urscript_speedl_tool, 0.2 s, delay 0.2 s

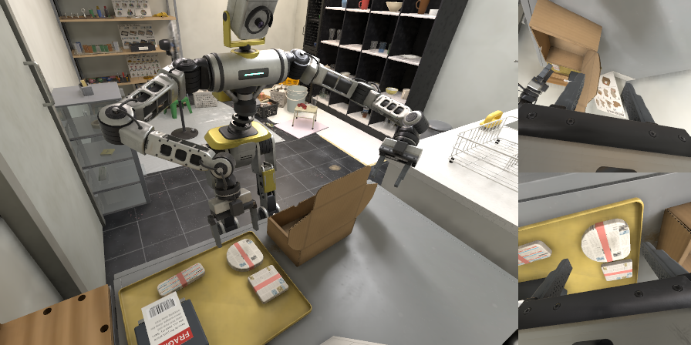R -48 574 511, 18 94 -29, 84 0 54, 110. L 404 467 651, -50 64 -58, 76 0 -66, 60. Base. Camera 1451, 1 57 82, 100 -2 0

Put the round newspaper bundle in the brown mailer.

speedl(in_tool([-0.026, -0.015, 0.151, 0.02, -0.35, 0.04]), a=5) # right
rq_move(1) # right
speedl(in_tool([0.000, 0.000, 0.000, 0.00, 0.00, 0.00]), a=5) # left
rq_move(116) # left
set_base([0.000, 0.000, 0.00])
